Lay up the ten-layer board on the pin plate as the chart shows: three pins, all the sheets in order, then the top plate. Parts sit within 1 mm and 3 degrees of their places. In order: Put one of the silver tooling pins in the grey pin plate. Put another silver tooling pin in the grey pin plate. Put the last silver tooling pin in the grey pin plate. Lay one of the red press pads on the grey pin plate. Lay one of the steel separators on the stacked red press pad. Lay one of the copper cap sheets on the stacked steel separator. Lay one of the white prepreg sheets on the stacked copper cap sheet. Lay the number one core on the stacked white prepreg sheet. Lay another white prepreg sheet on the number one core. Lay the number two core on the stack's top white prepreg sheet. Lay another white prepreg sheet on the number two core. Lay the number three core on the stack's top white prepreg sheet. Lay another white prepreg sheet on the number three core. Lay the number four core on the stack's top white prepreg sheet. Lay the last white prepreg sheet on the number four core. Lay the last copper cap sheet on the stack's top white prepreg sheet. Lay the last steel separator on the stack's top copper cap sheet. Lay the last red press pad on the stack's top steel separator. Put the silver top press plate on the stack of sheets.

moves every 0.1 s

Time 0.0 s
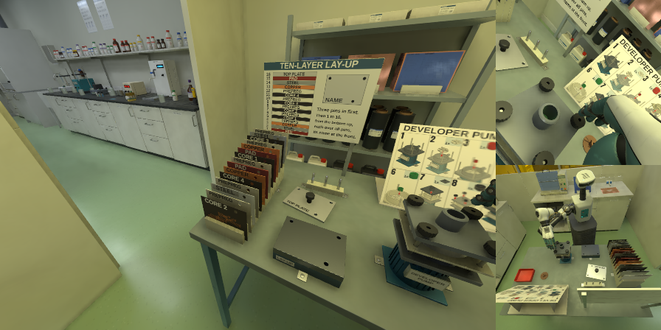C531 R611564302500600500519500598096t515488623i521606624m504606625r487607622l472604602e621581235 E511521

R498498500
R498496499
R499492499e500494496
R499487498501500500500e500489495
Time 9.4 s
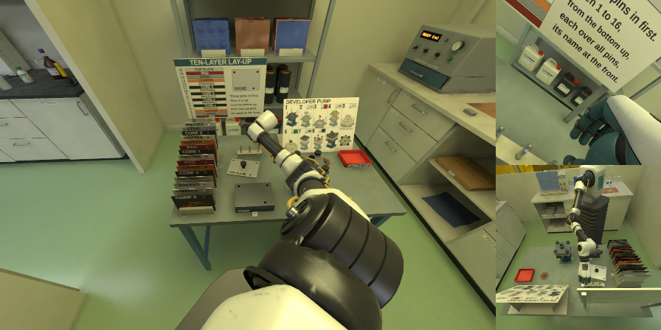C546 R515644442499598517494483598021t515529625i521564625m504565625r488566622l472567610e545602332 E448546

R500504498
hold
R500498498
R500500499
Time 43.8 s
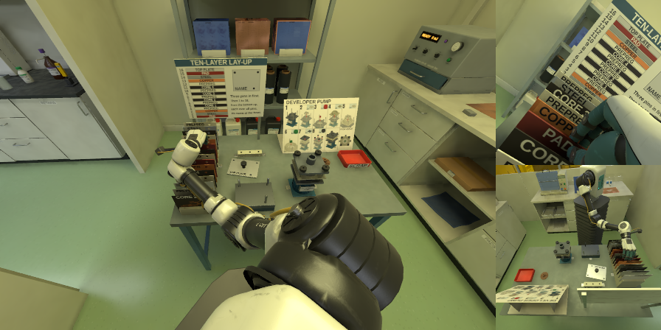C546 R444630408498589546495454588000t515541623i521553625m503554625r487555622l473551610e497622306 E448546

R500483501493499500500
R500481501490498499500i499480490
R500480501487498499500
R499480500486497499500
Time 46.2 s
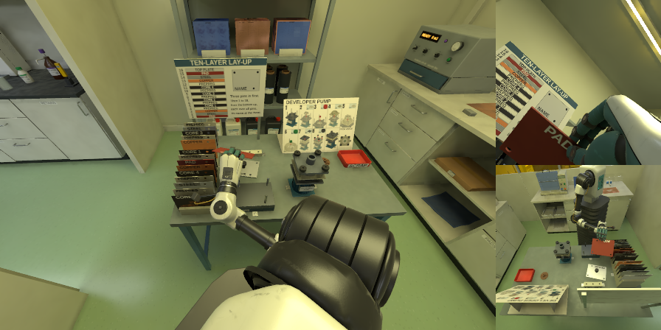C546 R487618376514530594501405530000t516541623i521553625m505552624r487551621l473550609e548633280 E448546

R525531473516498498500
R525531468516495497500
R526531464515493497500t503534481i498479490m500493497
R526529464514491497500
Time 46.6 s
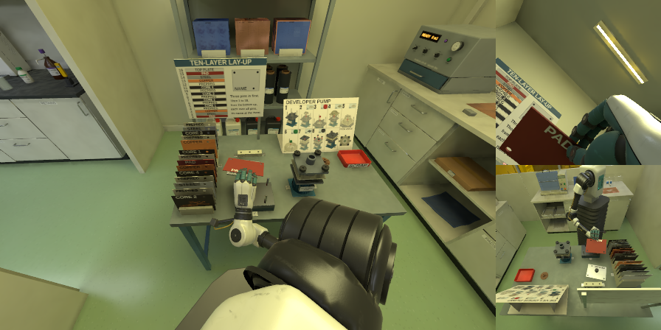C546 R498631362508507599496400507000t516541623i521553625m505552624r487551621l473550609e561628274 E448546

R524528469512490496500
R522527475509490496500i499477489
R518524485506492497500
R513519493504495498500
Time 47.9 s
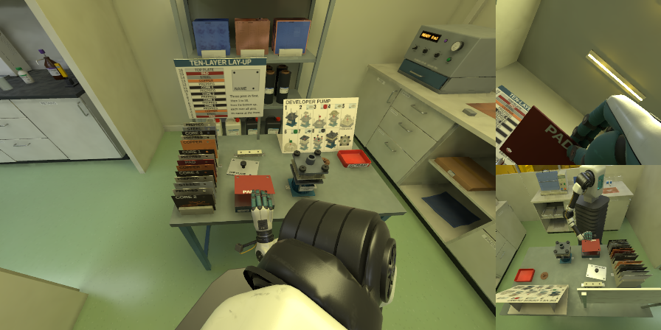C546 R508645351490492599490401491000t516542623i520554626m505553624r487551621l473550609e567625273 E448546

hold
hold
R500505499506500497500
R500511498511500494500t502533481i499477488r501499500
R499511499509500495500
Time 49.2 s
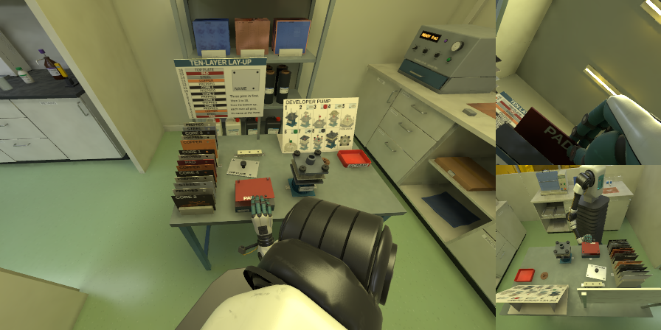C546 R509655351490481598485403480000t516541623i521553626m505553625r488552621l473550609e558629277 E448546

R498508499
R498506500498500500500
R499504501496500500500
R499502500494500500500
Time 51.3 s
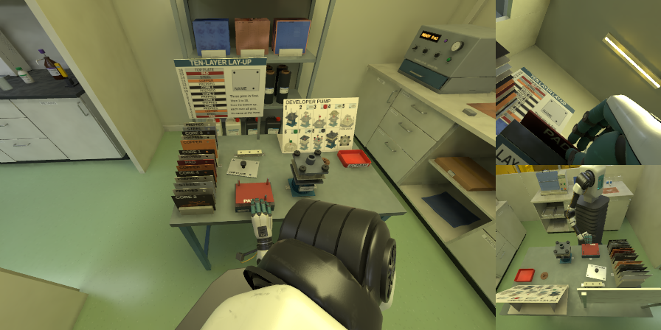C546 R509659348491509599487401508005t516537624i521557625m505556625r488555621l473554609e565626268 E448546

R498493471498502500500
R493482488495506502500i500501500r500502500l500504500
R486475512493508503500m500501500l500506500
R481477531491509503500t499499501r500502500
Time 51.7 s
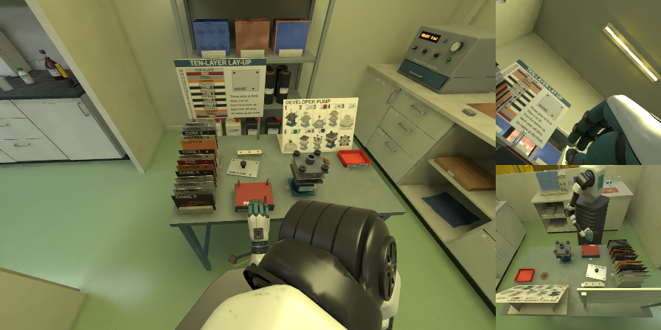C546 R505652347500517599491402517005t516537624i521558625m505556625r488557621l473558609e565625262 E448546

R479478542491507503500m499502501
R479478544492506504500r499501500
R480475543493504504500l500501500
R481472541492503504500
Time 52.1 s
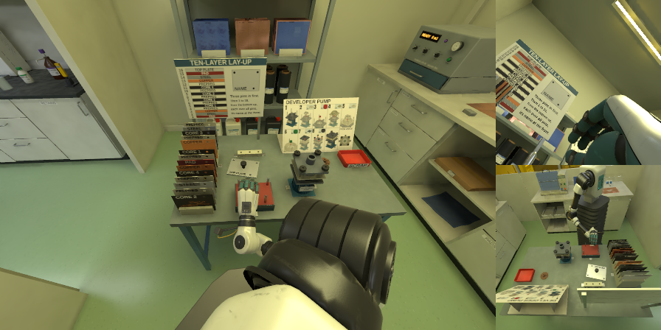C546 R498643365506529595499404529007t515536625i521558625m504558625r487558621l473560609e560629270 E448546

R482470539492502503500
R481469539492501503500
R479469539492500503500
R477470538492499503500
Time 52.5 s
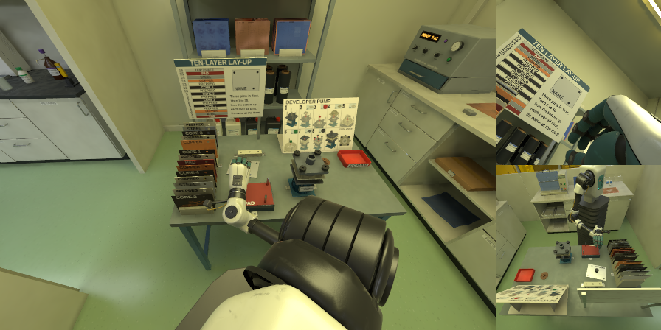C546 R490631382505541591504409541007t515536625i521558625m504558625r487558621l473561609e553630282 E448546

R475473538492498503500
R473476539492498502500
R472479539492498502500
R471481539492498502500
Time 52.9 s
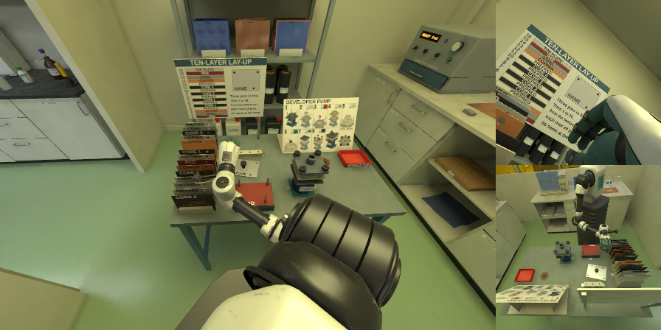C546 R478622398500552585505415552007t515536625i521558625m504558625r487558621l473561609e541631294 E448546

R469482539491498502500
R468483539491498501500
R468483539491498501500
R467484538491498501500
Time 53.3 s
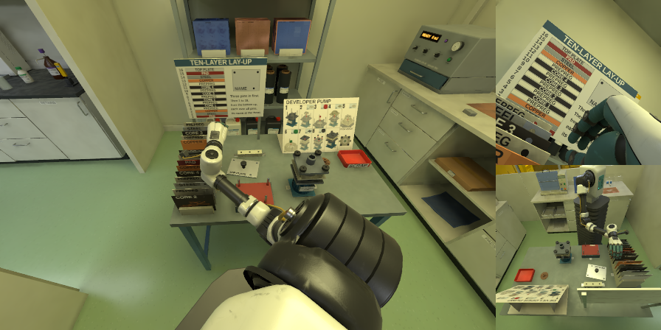C546 R465616415497563578505422563007t515536625i521558625m504558625r487558621l473561609e523627307 E448546

R466485535490498500500
R464486534488498499500
R464488531486498498500
R466492525485497498500
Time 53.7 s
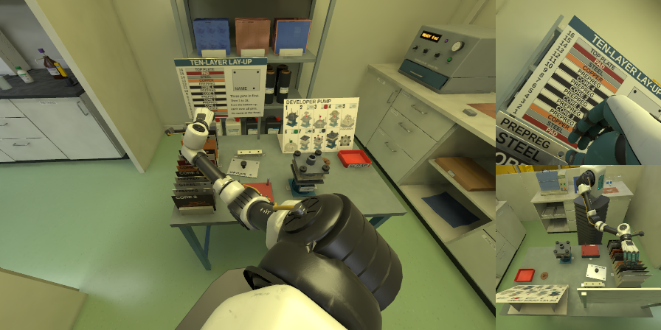C546 R449612429496576565501435576007t515536625i521558625m504558625r487558621l473561609e502616318 E448546

R472499518485497497500
R481508512484497496500
R490513506487497497500
R496514501
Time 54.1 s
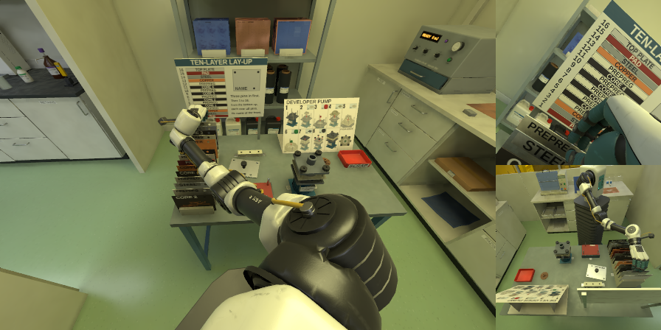C546 R442617433497588548495452587007t515536625i521558625m504558625r487558621l473561609e490604324 E448546

R500513498
R501510498
R500506498
R500506498
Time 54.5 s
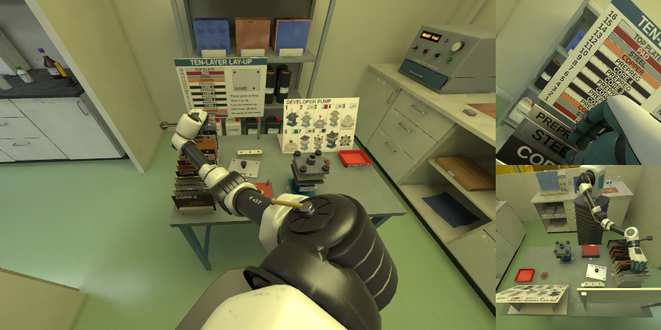C546 R442621433497588548495452587007t515536625i521558625m504558625r487558621l473561609e490604323 E448546

R500505498
R500503498
hold
R501500498t500499500
R501500499
Rt500498500
hold
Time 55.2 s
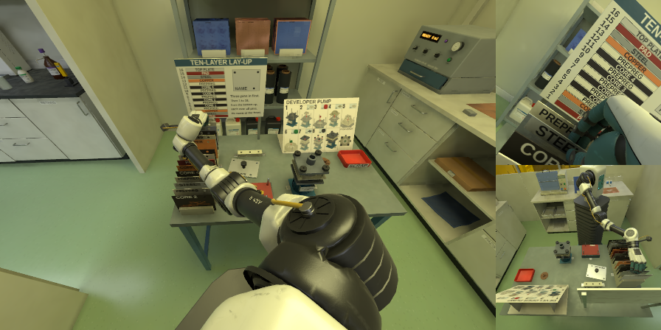C546 R442623433497588548495452587006t515537624i521558625m504558625r487558621l473561609e490605323 E448546

Rt500499501i500495500m500494500r500495500l500496500
hold
Ri500494500m500494500r500495500l500496500
Rt501507498i499496499m500498499r501498499l500493500
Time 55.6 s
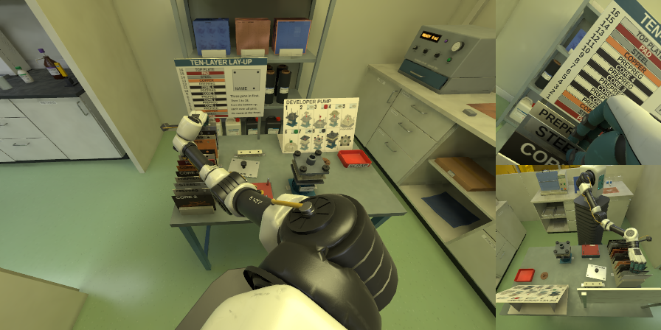C546 R442623433496588548495452587001t515537625i521553626m504553626r487554622l472556609e490605323 E448546

Rt503522491i499490495m501496497r501497499
Rt505534482i498484491m501493495r501495498
R500496499499501499500t505535480i499482490m501491494
R500490500496501499500t505534481i498481490m501489494r501493497
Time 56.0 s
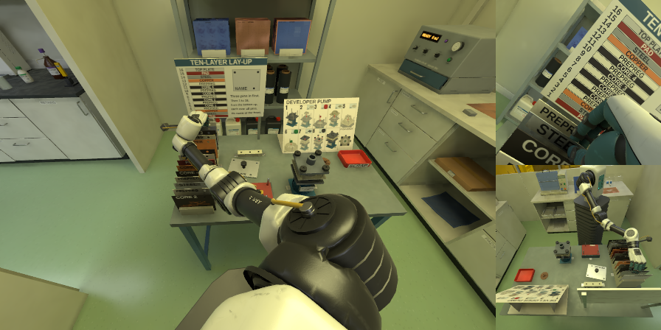C546 R442623433498589546495454589000t515542623i520552625m504553625r487555622l472551609e490604323 E448546

R500484501494500499500t505532482
R501479501492499499500
R500475499492497499500t505533482i498482491
R500472498493495499500
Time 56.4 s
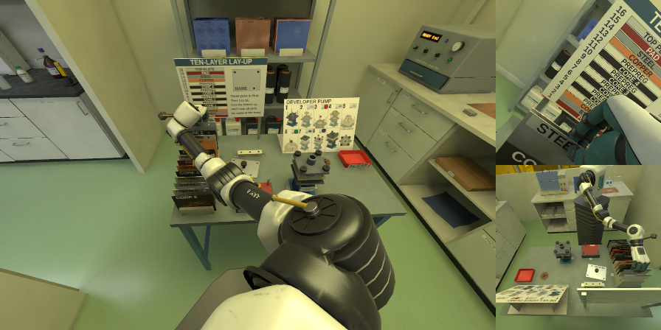C546 R442616433498594535491465593000t516541623i522552625m506552625r488553621l472551609e488598326 E448546

R501473494498495498500
R502473487506494498500
R504478483512495499500
R507483482516497500500
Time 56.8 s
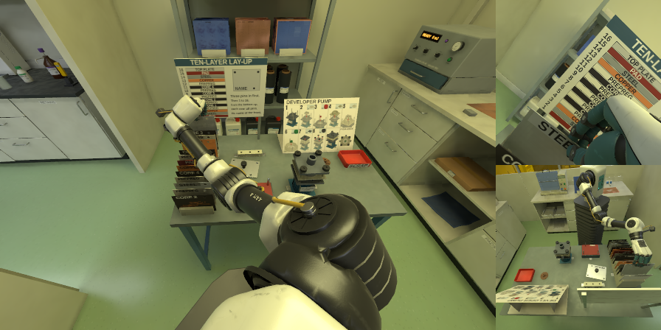C546 R443607429497590544484456588000t517542623i523552625m506551624r488551621l472551609e491602325 E448546

R509487483518498500500
R510490485519498501500
R512491486519499501500
R514491485518499501500
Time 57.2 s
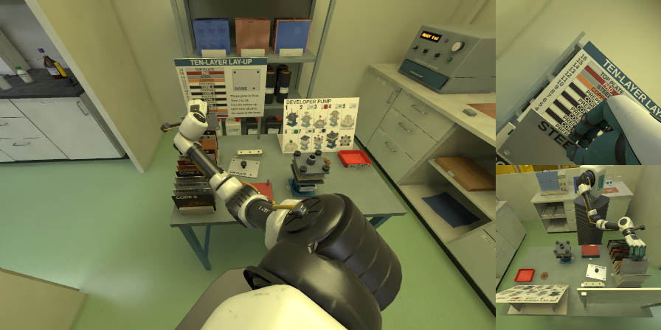C546 R448602424495574567483433572000t517541623i523552625m506551624r488551621l472551609e500614318 E448546

R517491484518499500500
R521491485519499500500
R524492485519499500500
R527493486519499500500
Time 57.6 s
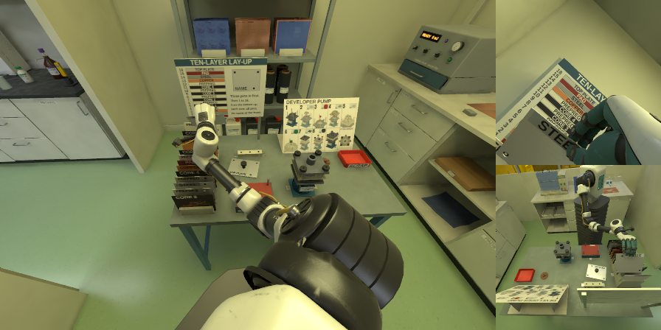C546 R457599418494553585482416551000t517541623i523553625m506551624r488551621l472551609e516622314 E448546

R531497481518501501500
R536501473516503501500
R537504465515505502500
R535508461514505502500
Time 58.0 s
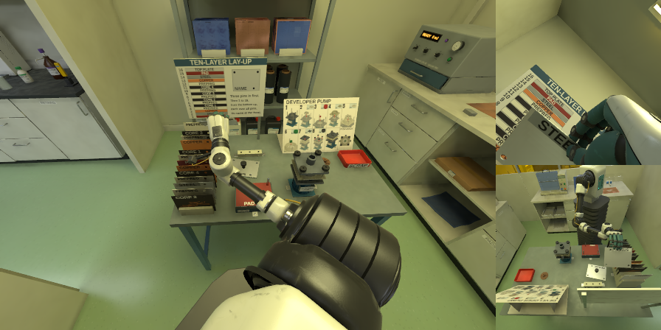C546 R471600407497532595485406531000t517542623i523553625m506551624r488551621l472551609e538625309 E448546

R531514460513505501500
R529519460512503501500
R526523460510502501500t502532482i496480490m499491496
R525525459509501501500
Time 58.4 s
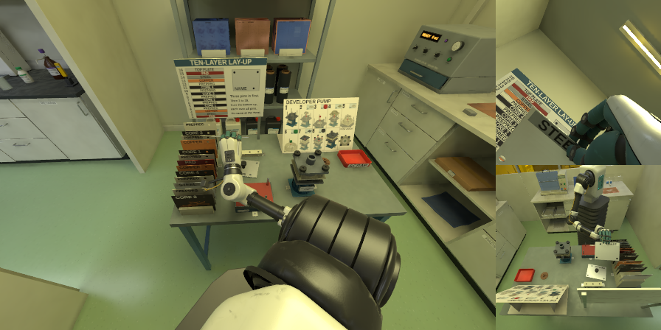C546 R483608390500517599487402516000t516542623i522553625m505551625r488551621l472551609e554625299 E448546

R524525460508500500500
R523526460508499500500
R522526460509499500500
R523526460509499500500
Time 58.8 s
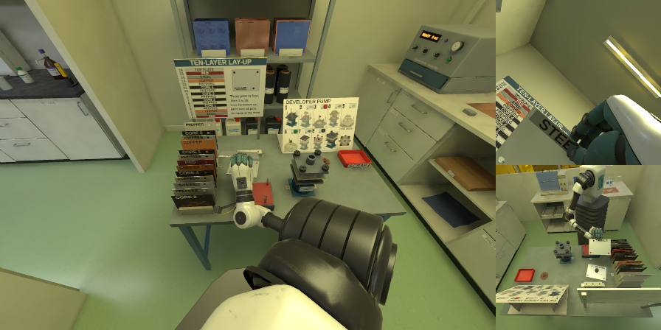C546 R493619372497504600487401504000t516542623i522553625m504551625r488551620l472551609e565624288 E448546

R523526461508498500500
R524527461507497500500
R524526465506497499500
R523525470505497499500
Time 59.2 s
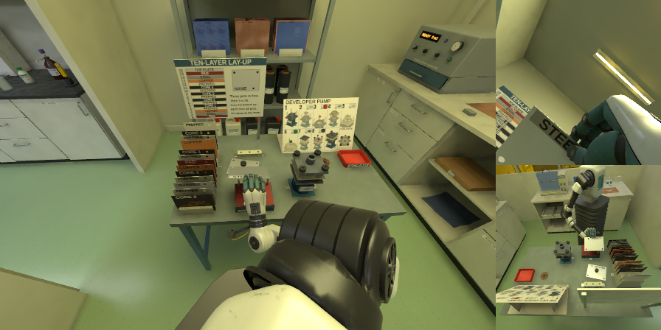C546 R503631357491495600486401494000t516542623i522553625m504551625r488551620l472551609e572621278 E448546

R520523479504498499500
R516521489503499499500
R509515496502500499500
R503507499
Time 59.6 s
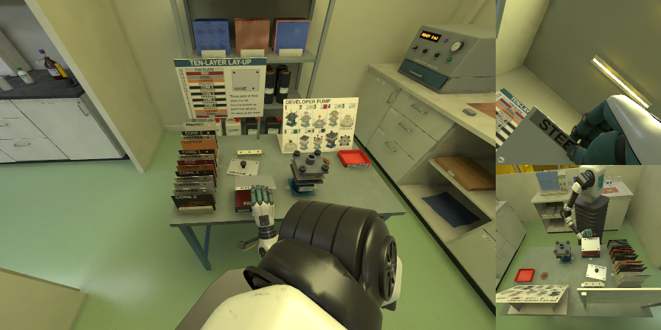C546 R509639352489492599485402490000t516542623i522553625m504551625r488551620l472551609e573621275 E448546

hold
Rt502531483i497478489m501492495r500498499
hold
R499502500504500500500
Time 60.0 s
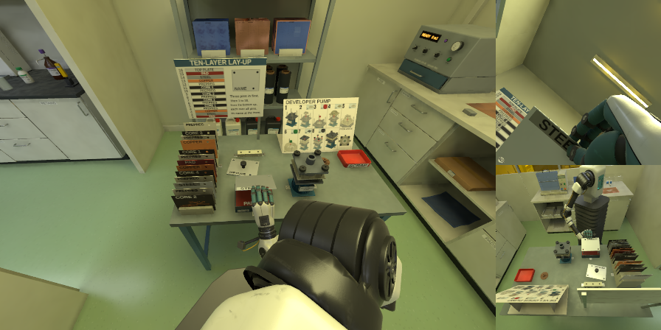C546 R509639352489491599485402490000t516542623i522553625m504551625r488551621l472551609e573621274 E448546

R498510499511500500500
R497516499515500499500
R497518499516500499500
R497515499512500500500
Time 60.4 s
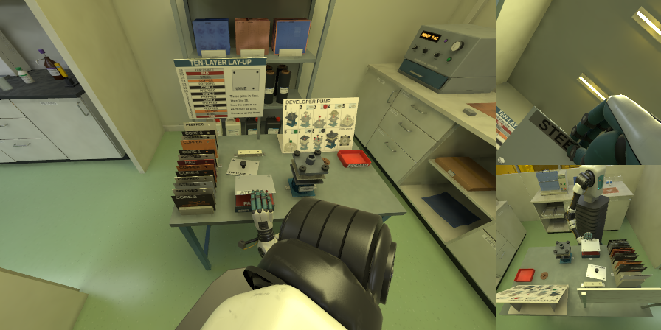C546 R508646351489471595484406470000t516542623i522553625m504551625r488551621l472551609e563626279 E448546

R498510500506500500500
R499506500
R499505499t501531483
R499506499
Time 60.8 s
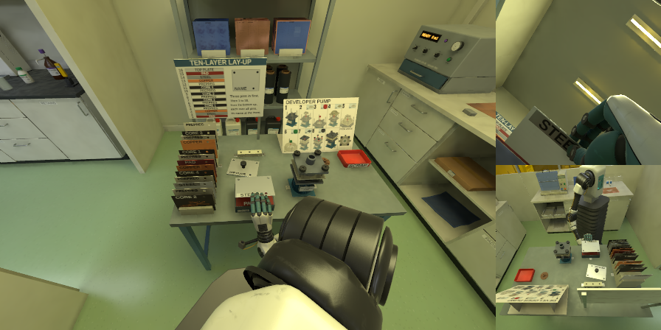C546 R508649351489469594484407467000t516542623i522553625m504551625r488551621l472551609e558629281 E448546

R499508500
R498509500
R498510500
R499510500
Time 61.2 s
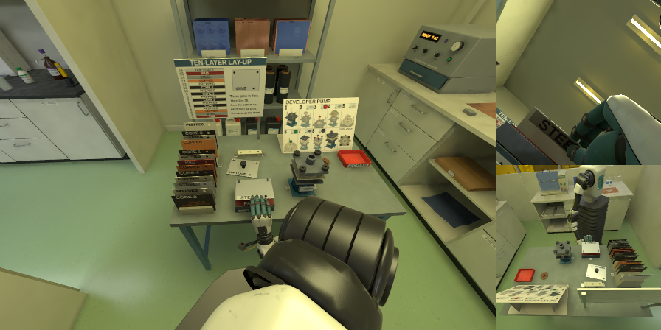C546 R508654351489468594484407467000t516542623i522553625m504551625r488551621l472551609e554630282 E448546

R499510500
R498507500498500500500
R498502500493499500500
R499499500488500500500
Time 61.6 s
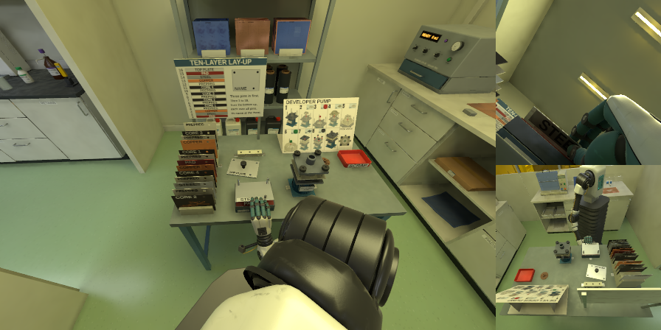C546 R508657351489476596485405474000t516542623i522553625m504551625r488551621l472551609e552631281 E448546

R500498499485501500500
R499498498483502501500
R499499498482502502500t500530484i497478488
R499500499486502502500
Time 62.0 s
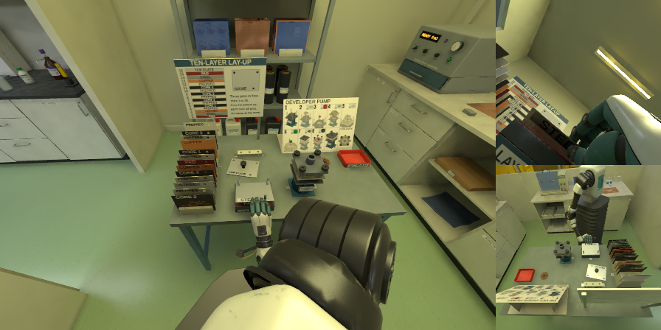C546 R508658351491500600487401499000t516542623i522553625m504551624r488551620l472551609e561628273 E448546

R499500499493501501500
hold
hold
Rt500525489i498485493m500494497r500499500
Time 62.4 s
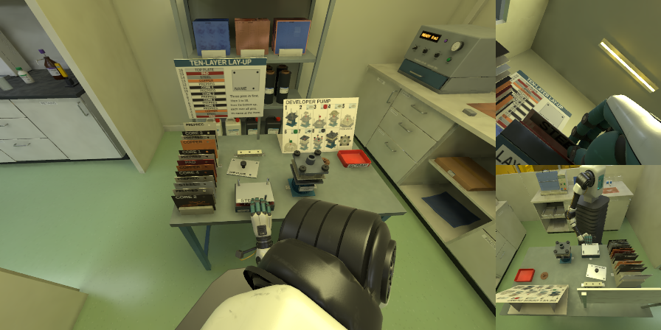C546 R508659351492504600487401503000t515541623i521552625m504551624r488550620l472551609e563627271 E448546

Rt500509497i499495498m500498499
Rt500499500i501501500m500501500r500501500l500501500
Rt501497500i502503500m500503500r500503500l500504500
Ri501503500m500503500r500504500
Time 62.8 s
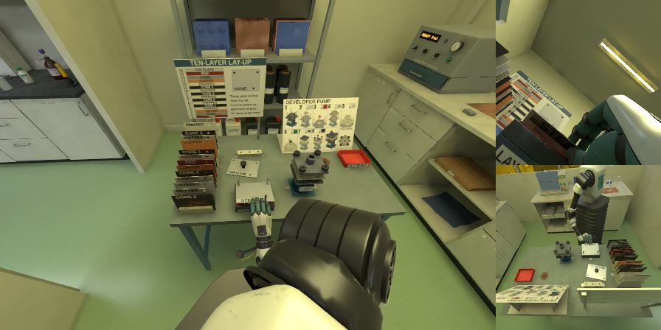C546 R508659351492503600487401502000t515538624i521555625m504553624r488552620l472553609e562627271 E448546

hold
R499499497i500501500
R499499482t500498500
R499497468499501500500
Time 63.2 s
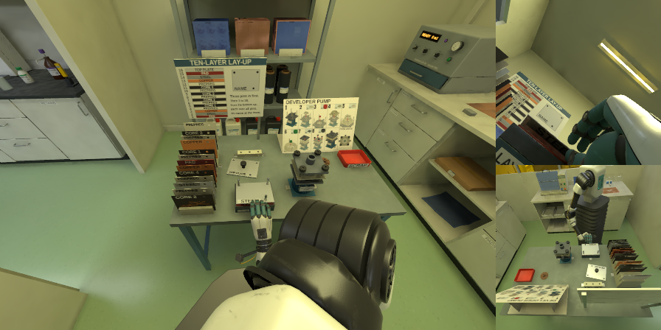C546 R508659346492504600487401503004t515536624i522556625m504555625r488554621l472555609e563627268 E448546

R494487476496505501500t500500499
R486478495494510503500i500501500m500502500r500502500l500505500
R476475517492513504500t500500501m500503500r500503501l500506500
R470477533490513504500r500503501
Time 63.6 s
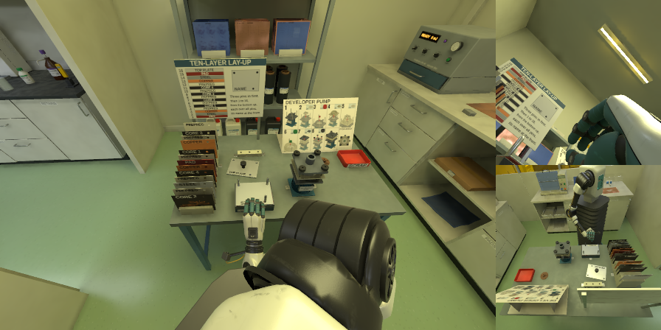C546 R502650347507514599493401514006t515536624i522557625m504557625r488557621l472559609e561628261 E448546

R468478540489510504500i500501501
R468477540489508504500r500501500
R469475539489507503500r500501500
R469474538489506503500t500499500
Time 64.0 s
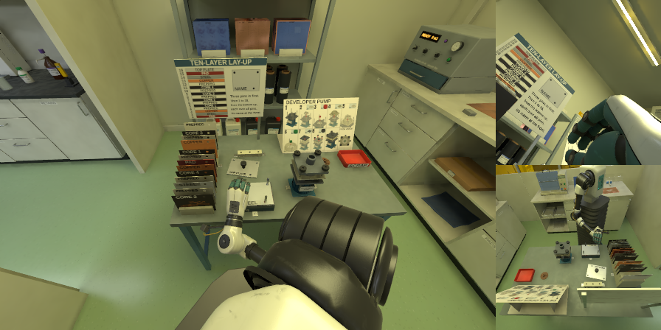C546 R490641364518531594501405531007t516536625i522558626m504558625r488558621l472561609e548633267 E448546

R469473538488504503500
R469474537488502503500
R468474537489500503500
R467475537489499503500
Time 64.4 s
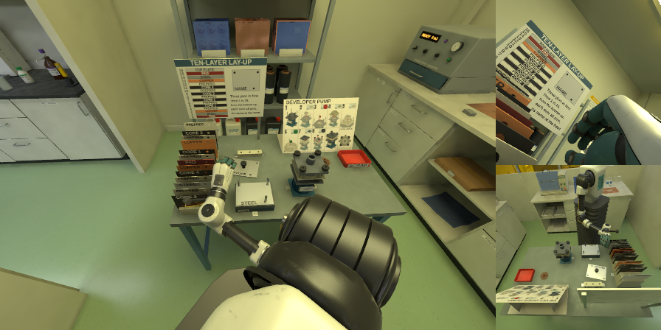C546 R477631380518547586506412547008t515535625i522558626m504558625r488558621l472561609e533636278 E448546

R467476538488497503500
R466478538488496503500
R466479537488496503500
R466479536487496503500
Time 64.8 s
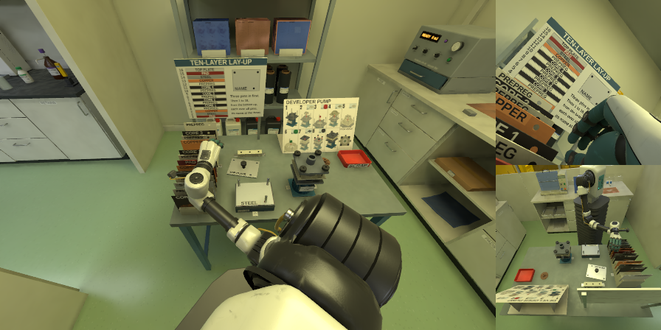C546 R462623396511563577507422562008t515535625i522558626m504558625r488558621l472561609e516633291 E448546

R466479536486495503500
R466480535485493502500
R468484531485492502500
R473490526484492501500
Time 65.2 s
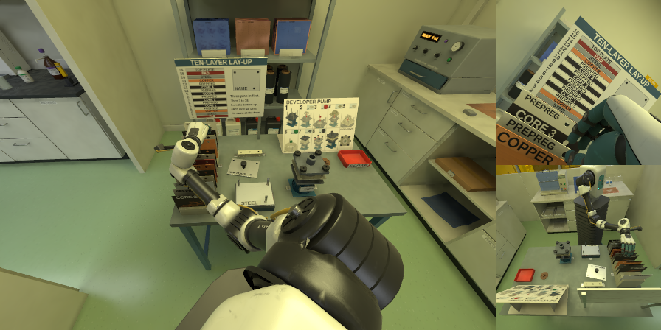C546 R448617410501579562502438578008t515535625i522558626m504558625r488558621l472561609e500624305 E448546

R481502518484492500500
R489512511486493500500
R496516505491496500500
R500513501
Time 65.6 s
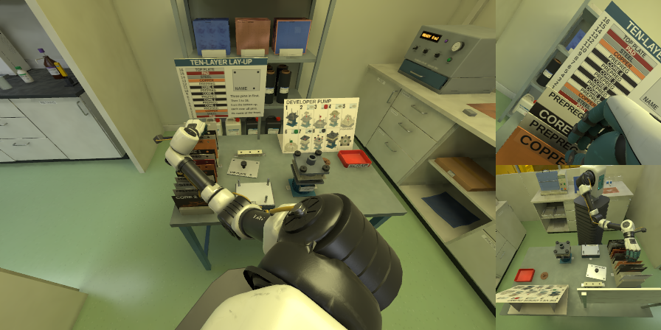C546 R443623414497588548495452588008t515535625i522558626m504558625r488558621l472561609e495618311 E448546

R500511498
R500509498
R500507498
R500505499
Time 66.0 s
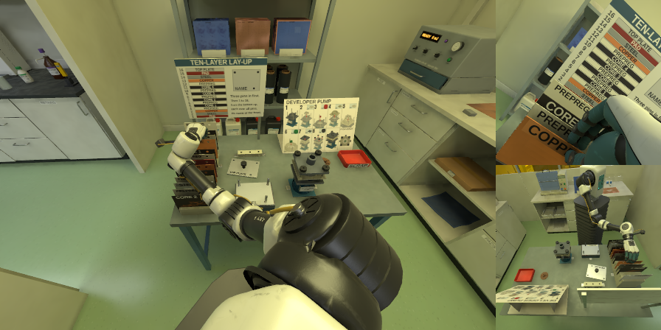C546 R443627414497588548495452588008t515535625i522558626m504558625r488558621l472561609e496618311 E448546

R500504499
R501502499
hold
Rm500501501
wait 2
